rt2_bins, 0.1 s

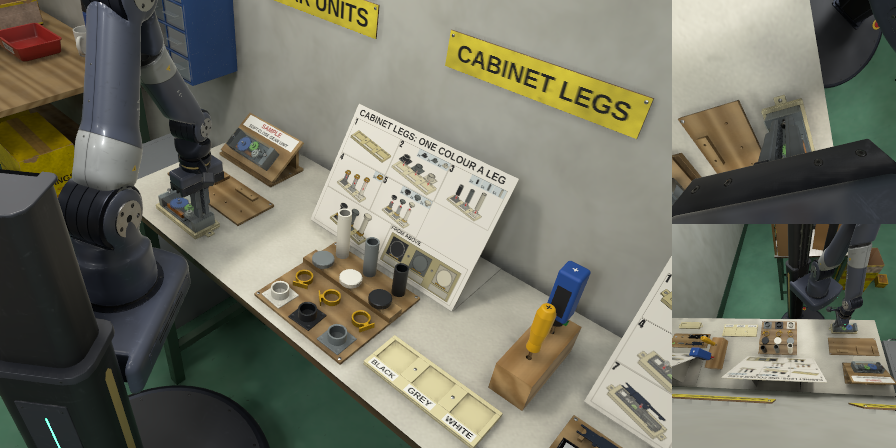R 338 -73 60, 0 0 -100, -80 60 0, 8. Base. Camera -692 -472 877, 78 7 -62, 12 -99 4

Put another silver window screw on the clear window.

0 128 127 127 128 128 126 255 128 128 128
